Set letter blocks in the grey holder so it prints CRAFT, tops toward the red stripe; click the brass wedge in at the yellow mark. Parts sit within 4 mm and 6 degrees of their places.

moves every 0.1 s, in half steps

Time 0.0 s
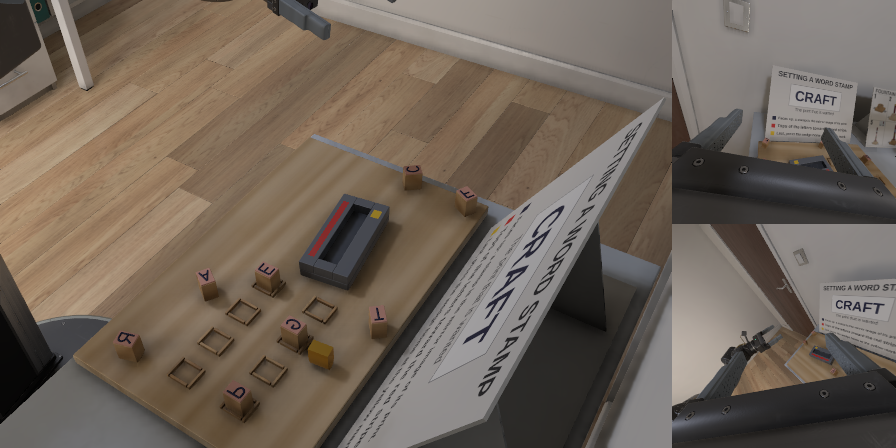C545 R438549385581533548537534413110e337503313 L506603452570515430430500429110e445632549

L500500500500500500460
L500502497501500501460
L501504493503498503460
L505512480507492510460
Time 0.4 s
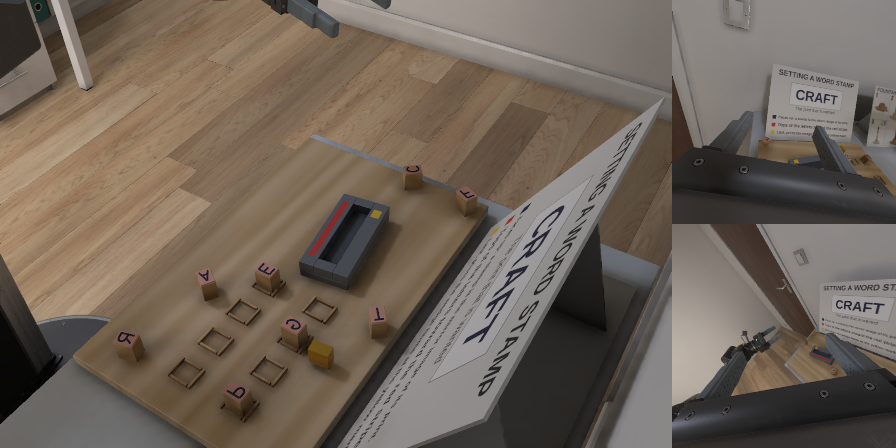C545 R438549385581533547537534413110e337503313 L506604451571518432430500428076e446631549

L511522463514486517461e587446462
L512526456517484520500e610424445
L512522462514486517500e597420444
L510518470510488513500e576428448
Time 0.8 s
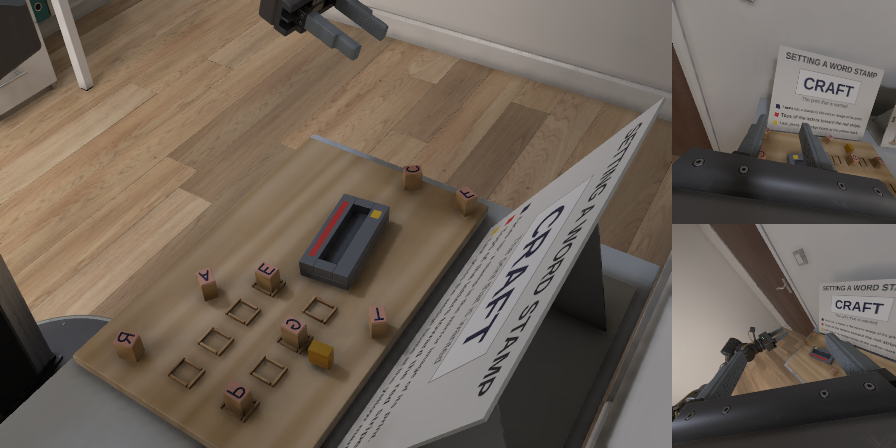C545 R439549385582533547536534413110e337503313 L508609443574533442438500421044e464618539

L505516474507490513500
L504514470507492513500e565408451
L507516470509490514500e565374457
L507518473509490514500e552358458
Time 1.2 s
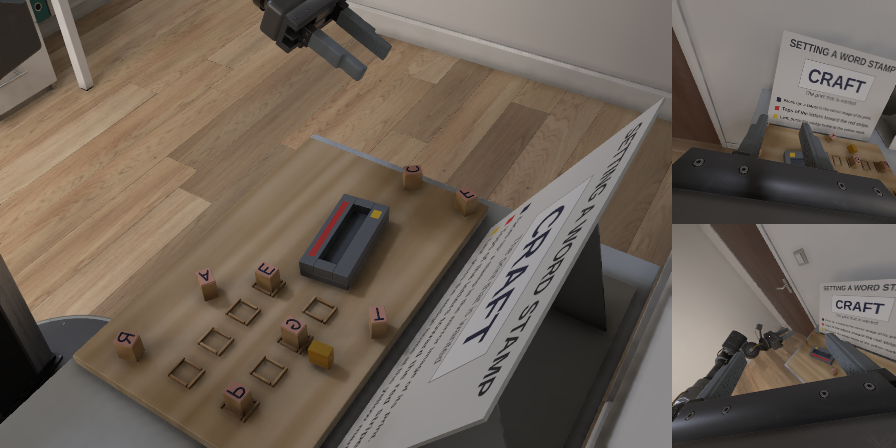C545 R439549385582533547536534413110e337503313 L509612437575542449444500417044e477599528

L505520472509488514500e546354444
L507522467509486514500e539356420
L508524463510484515500e529368399
L508528460510484518500e517396397
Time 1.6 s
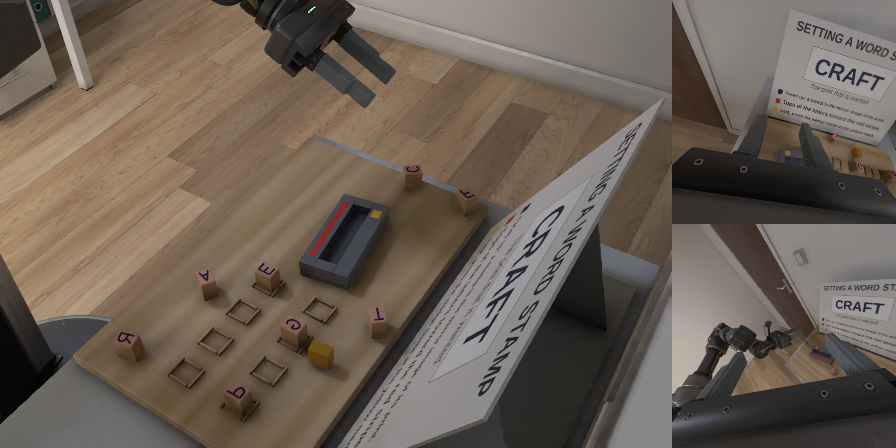C545 R438549385581533547536534413110e337503313 L511617429575552460453500412044e485571513

L507528456510482518500e509420391
L505538435509476523500e500426360
L503550414510470527500e485426329
L503556400510466527500e467434316
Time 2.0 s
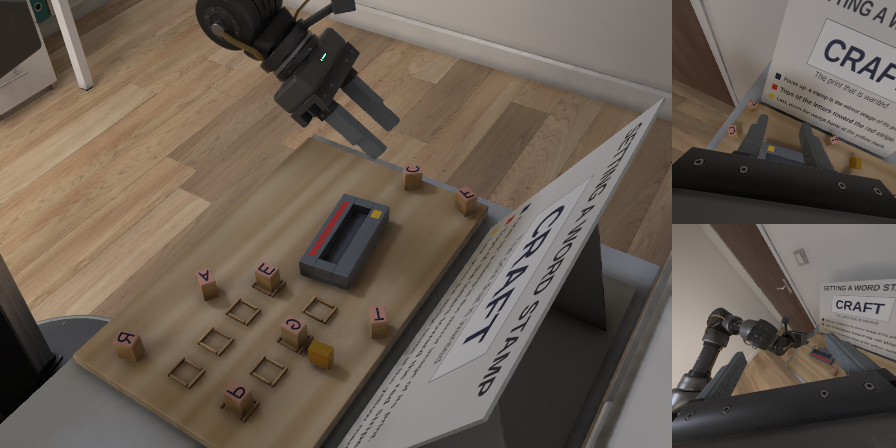C545 R439549386581533547536534413110e338503313 L512626415571567478470500405044e484555484

L499556395507464524500e451454321
L496552395503466520500e447492336
L493554395500466517500e445528348
L490556401500468511500e441550363
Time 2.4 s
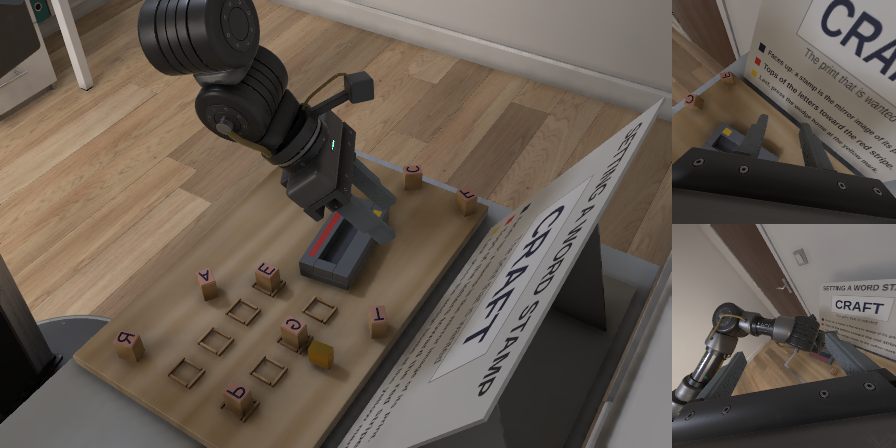C545 R438549385581533547536534413110e338503313 L511637393565576497495500400044e473552449

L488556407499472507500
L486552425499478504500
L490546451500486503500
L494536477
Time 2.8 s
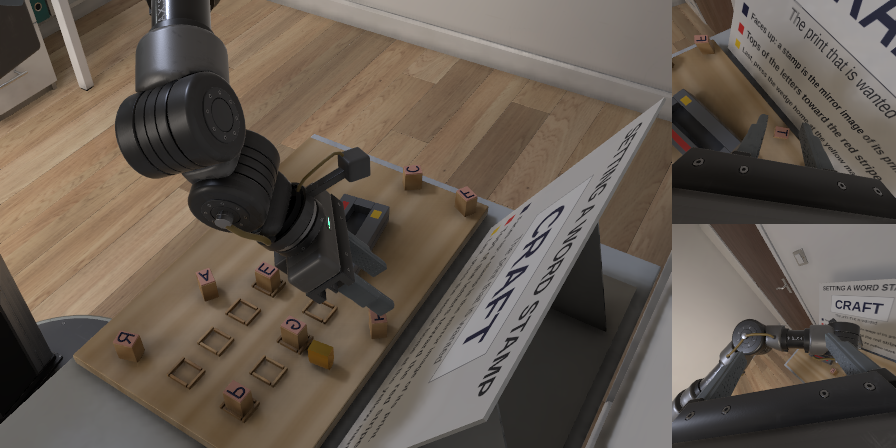C545 R438549385582533547537534413110e338503313 L509647379563578506510500400044e461564429

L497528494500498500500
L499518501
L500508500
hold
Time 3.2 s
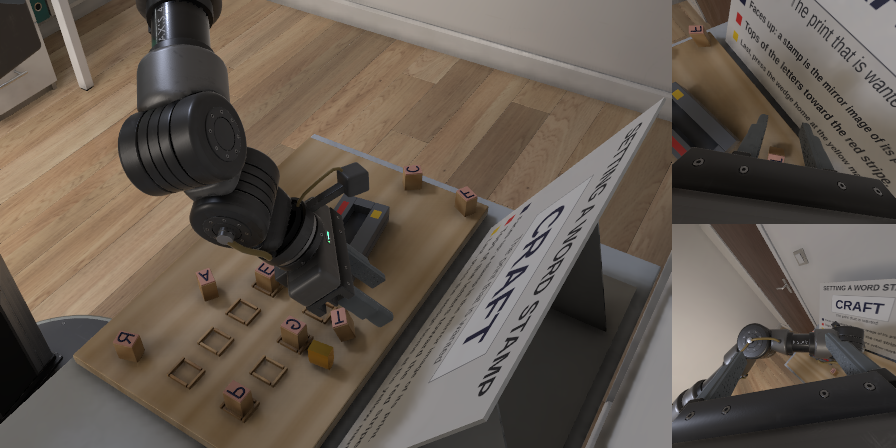C545 R438549385581533547537534413110e338503313 L509650379563578507510500401044e459568427

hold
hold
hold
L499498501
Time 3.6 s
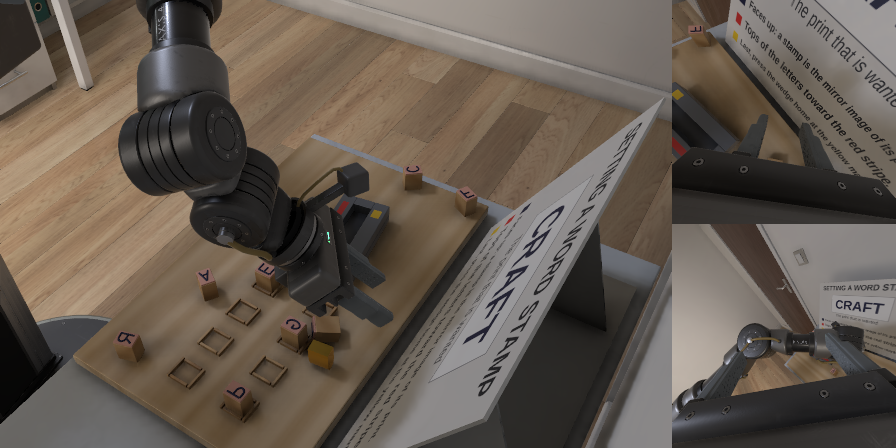C545 R438549385581533547537534413110e338503313 L508650379563578507510500401044e459568427

L494494500
L480490497500500497500
L460490495
L441494492500502494500
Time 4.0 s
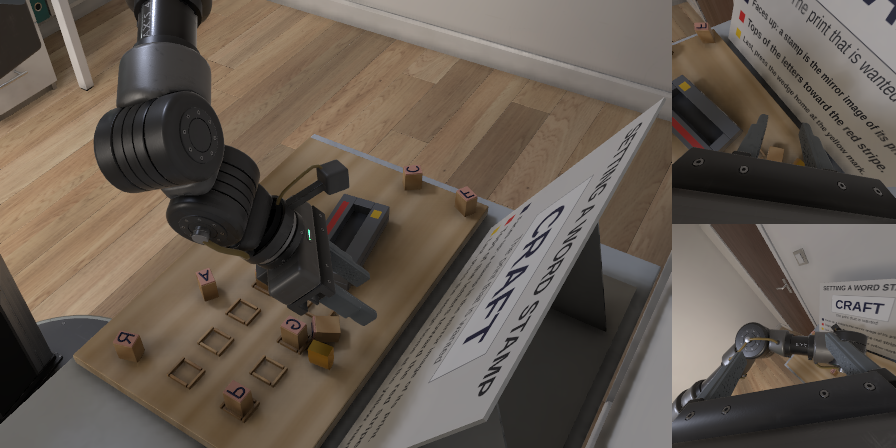C545 R439549385581533547537534413110e338503313 L503648378564577506510500400044e459567426

L432498492500502492500
L442504494501500493500
L460508495501500496500
L483508497
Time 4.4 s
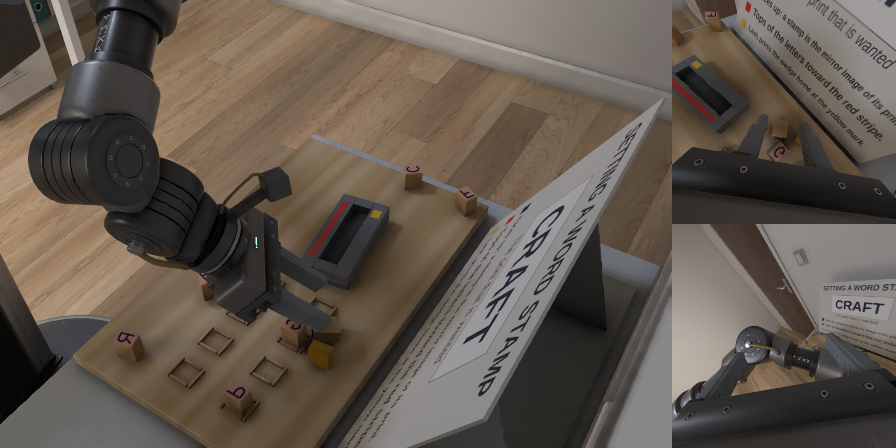C545 R438549385581533547537534413110e338503313 L492649377568574506509500400044e455567423

hold
hold
hold
hold
L504504501500500500484
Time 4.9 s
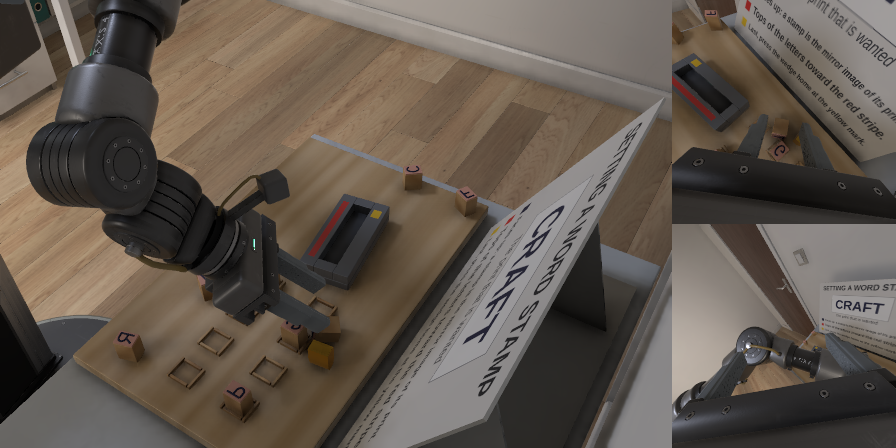C545 R438549385581533547537534413110e338503313 L492649377567574506509500400044e454567422

L509510503
L510520504
L509530503
L504536501
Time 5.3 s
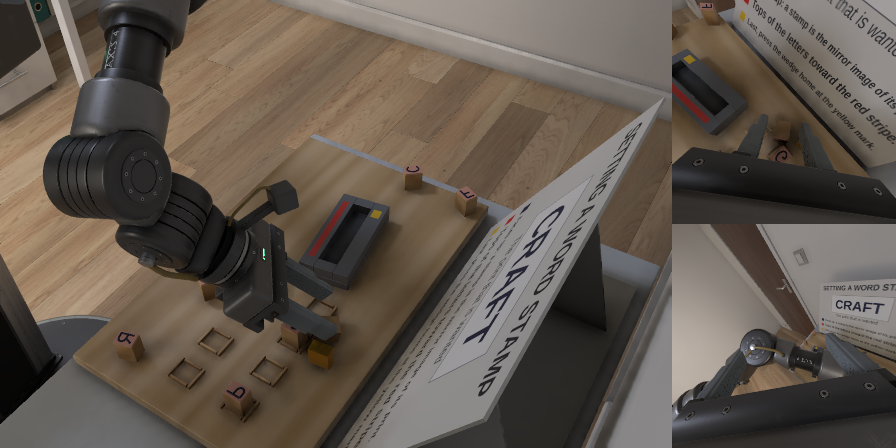C545 R438549385581533547537534413110e338503313 L494654378567574506509500400044e455570423

L500534500
L500526500
L500514500
L500506500
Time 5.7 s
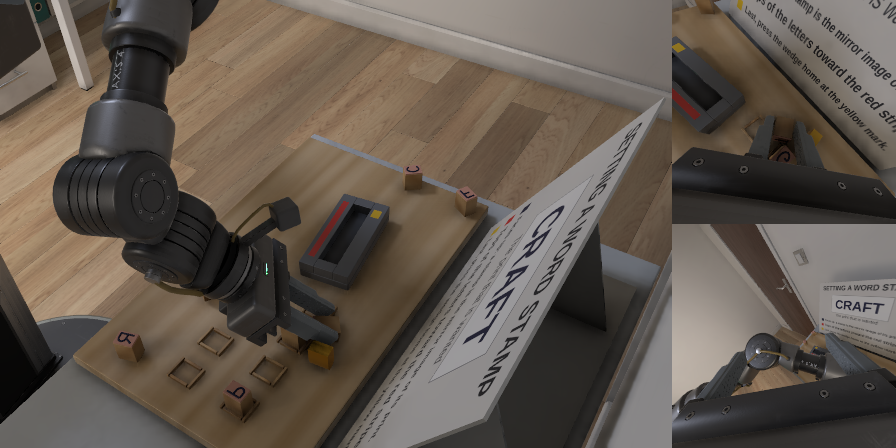C545 R438549385581533547537534413110e337503313 L494659377567574506509500400028e455574422

hold
hold
hold
L499500501499500499472
hold
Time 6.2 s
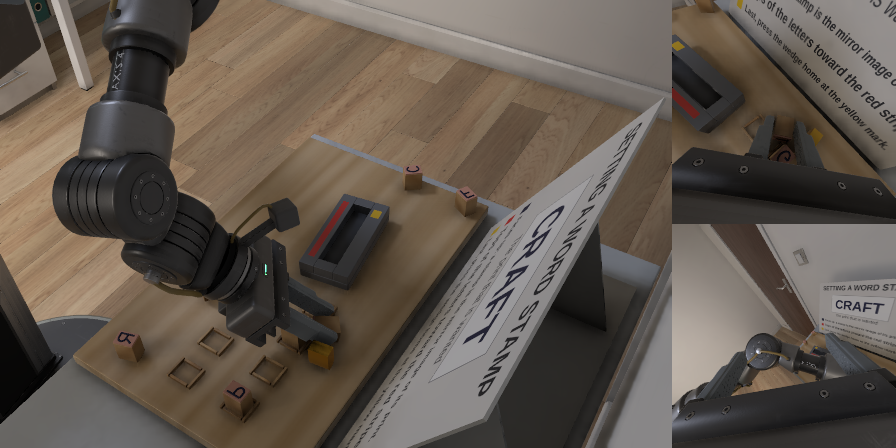C545 R438549385581533547537534413110e338503313 L494659378568573506509499400028e455575422

L501500501
hold
hold
hold
L500496500
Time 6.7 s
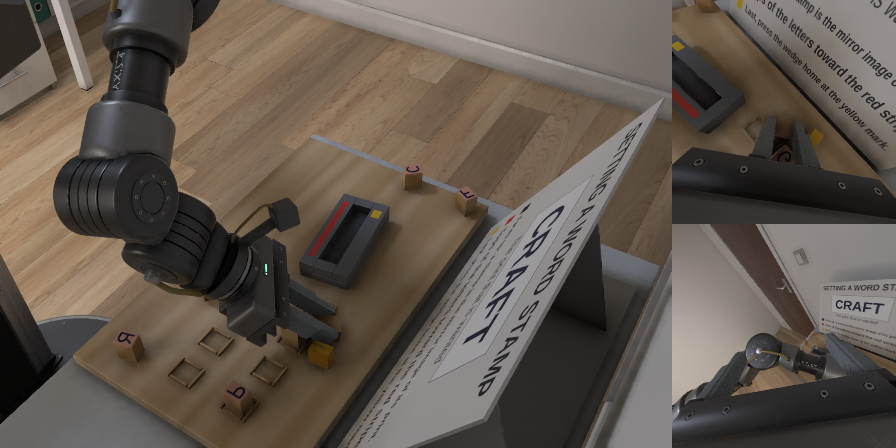C545 R438549385581533547537534413110e338503313 L494659378568573506509499400023e455575422

L500488500
L500474500
L499458501
L499448501501502501500
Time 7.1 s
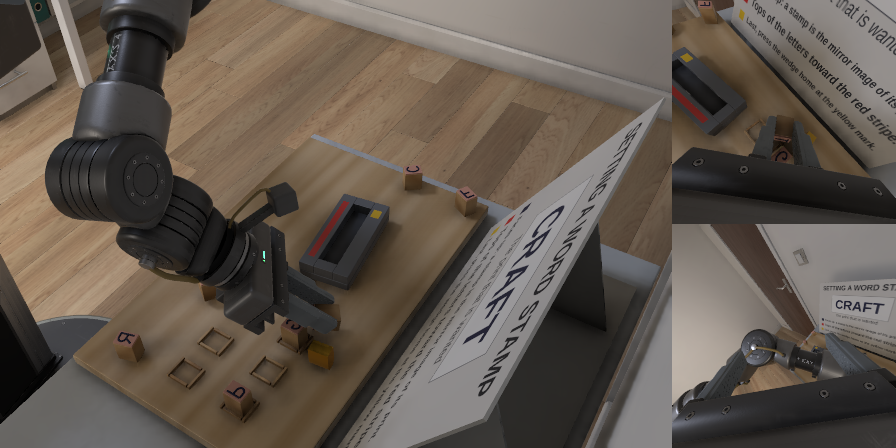C545 R438549385581533547537534413110e338503313 L494653378568573505509499400023e455571423

L500446503e500446508
L500458508501512507500e510436521
L497476523500526517500e539434555
L495492540502542530500
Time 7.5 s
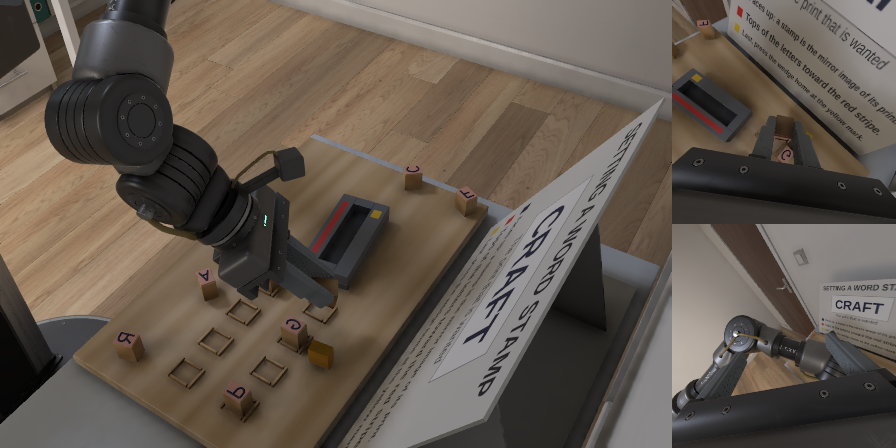C545 R438549385582533548537534413110e337503313 L493645381562578498495501400023e459559428

L492500554505560541500e593462639
L488504561509570548500
L487504565516576549500
L482504564523580548500
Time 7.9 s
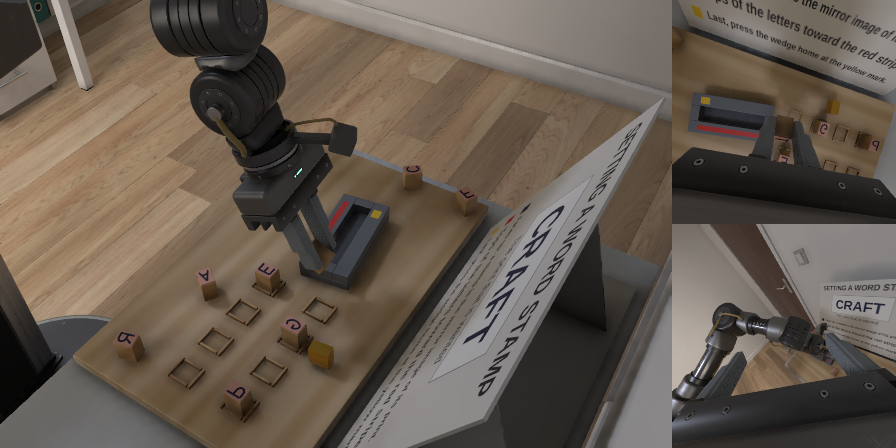C545 R439549386581533548537534413110e338503313 L491646394528595484447501415023e476552456

L481504562530580544500
L482504564536578538500
L482504567541578532500
L480504570547580526500
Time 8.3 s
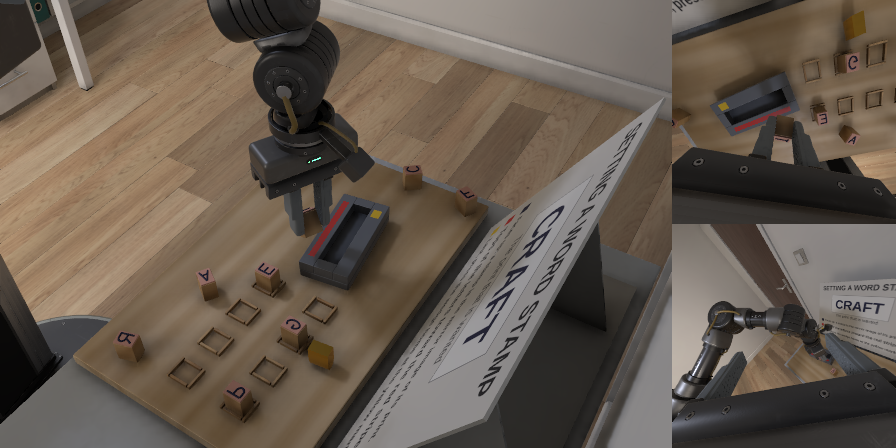C545 R439549385581533547537534413110e338503313 L488647408498600505409500459023e477550460

L480504570550580518500
L480504570552578509500
L480504572554578502500
L481504568549572498500
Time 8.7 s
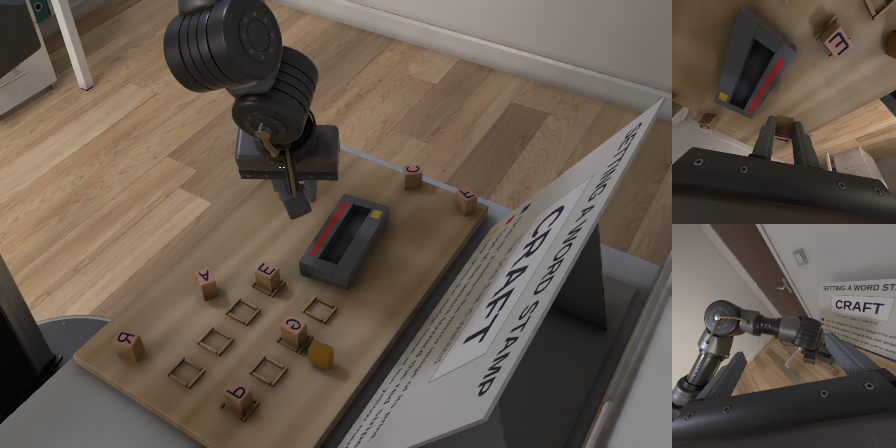C545 R438549385581533547537534413110e338503313 L484648422506591540401500514023e468546444

L485506561541562493500
L489516545531544491500
L495528526517526494500e494530477
L499538510508512497500e510544493
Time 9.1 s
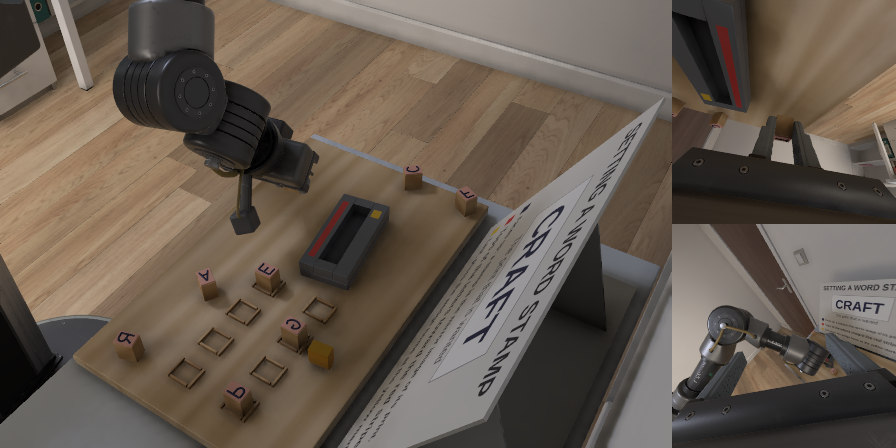C545 R438549385581533547537534413110e338503313 L482652430524582552409500541023e462548435

L500542503
L500534500
L500520500
L500508500
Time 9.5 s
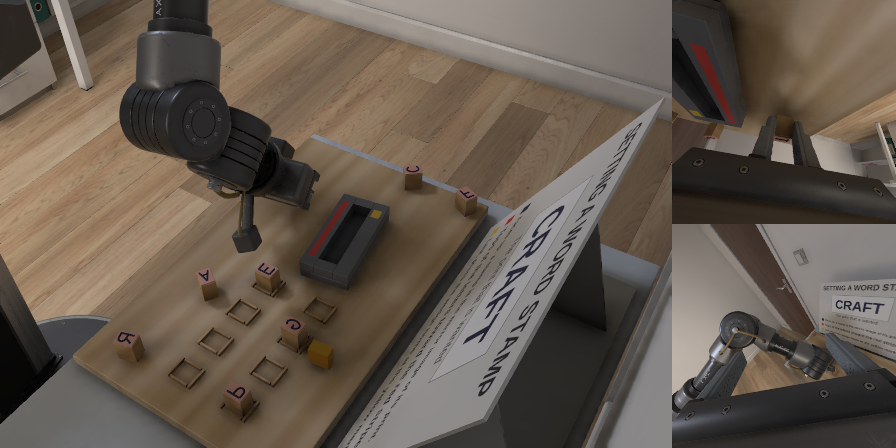C545 R438549385581533547537534413110e337503313 L482658430524581553409500542023e463555434

hold
L500502500
hold
hold
hold
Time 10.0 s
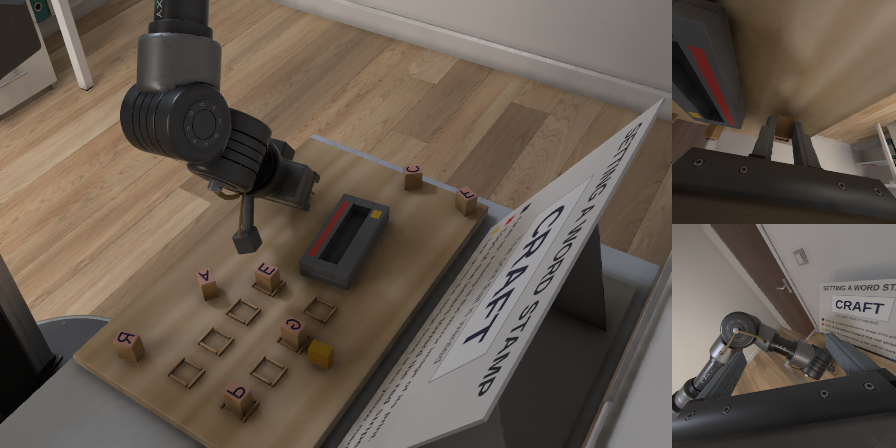C545 R438549385581533547537534413110e337503313 L482659430524581553409500542023e463556434

L497504500
L500508500
L500508500
L500506500
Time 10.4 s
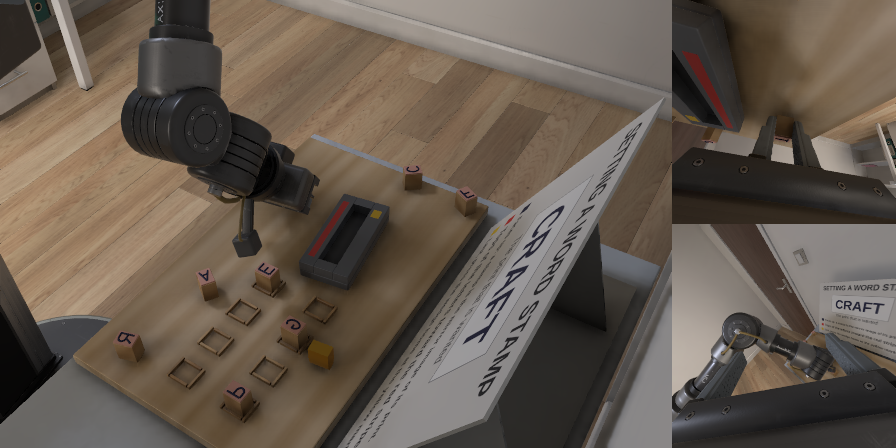C545 R438549385581533547537534413110e337503313 L482660430524581553409500542023e463557434

hold
hold
L500500500499500501521
hold
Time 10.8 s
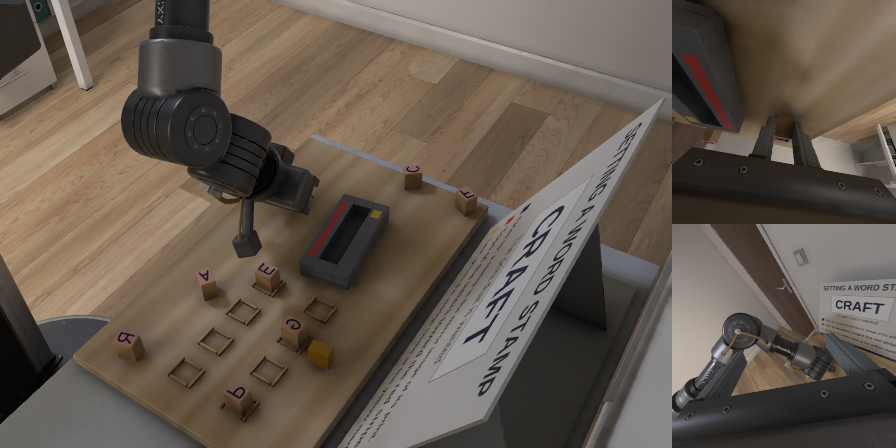C545 R438549385581533547537534413110e337503313 L482660430524582553409500542023e463557434

hold
hold
hold
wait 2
L500494500
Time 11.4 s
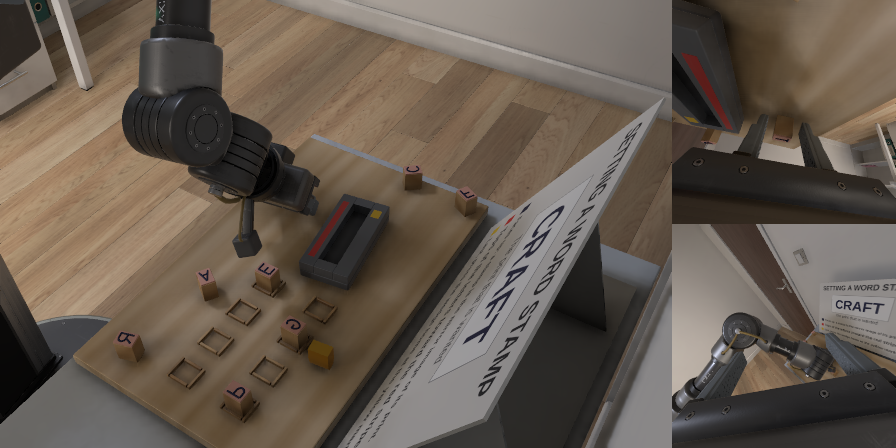C545 R438549385581533547537534413110e337503313 L482660430524582553409500542044e464557434

L500484500
L500468500
L499456501497500500500
L500458500486500506500
